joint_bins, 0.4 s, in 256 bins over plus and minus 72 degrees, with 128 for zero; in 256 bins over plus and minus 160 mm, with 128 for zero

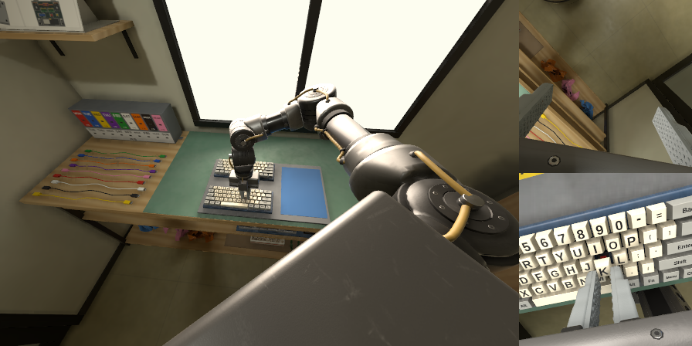R joints 83 30 -106 98 -69 0 15, 477 -203 846, -12 9 -99, -62 -79 0, 13. L joints -19 136 23 110 -69 38 135, 432 450 1195, 0 0 -100, 0 100 0, 110. Torso joints 771. Head -33 50. Camera 115 -41 1463, 54 -35 -77, -54 -84 0

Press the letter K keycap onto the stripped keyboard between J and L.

127 128 128 128 129 128 127 8 128 128 128 128 128 128 128 255 128 128 128
